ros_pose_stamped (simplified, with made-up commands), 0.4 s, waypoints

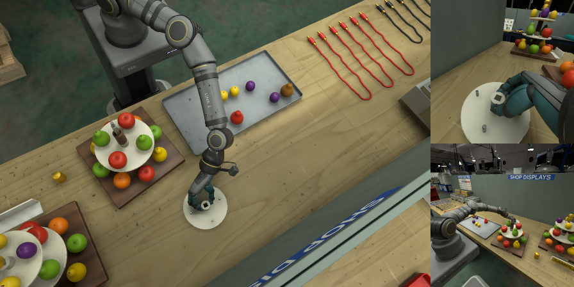R 706 -51 27, 61 -4 -79, -6 -100 0, 23, tips 12 21 104, 18 56 106, 4 57 105. Base. Camera 833 -153 909, -30 24 -92, 51 86 6
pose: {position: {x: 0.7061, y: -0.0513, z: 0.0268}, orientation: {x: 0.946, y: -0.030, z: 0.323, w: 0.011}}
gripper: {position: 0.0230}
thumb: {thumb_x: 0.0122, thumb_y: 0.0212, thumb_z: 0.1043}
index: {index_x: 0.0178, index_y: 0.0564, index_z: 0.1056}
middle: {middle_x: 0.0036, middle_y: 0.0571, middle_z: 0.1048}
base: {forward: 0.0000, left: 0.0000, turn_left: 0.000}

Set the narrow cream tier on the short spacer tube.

pose: {position: {x: 0.6779, y: -0.0558, z: 0.0981}, orientation: {x: 0.942, y: -0.089, z: 0.322, w: 0.031}}
gripper: {position: 0.0076}
thumb: {thumb_x: 0.0143, thumb_y: 0.0340, thumb_z: 0.1009}
index: {index_x: 0.0178, index_y: 0.0464, index_z: 0.1026}
middle: {middle_x: 0.0036, middle_y: 0.0548, middle_z: 0.1038}
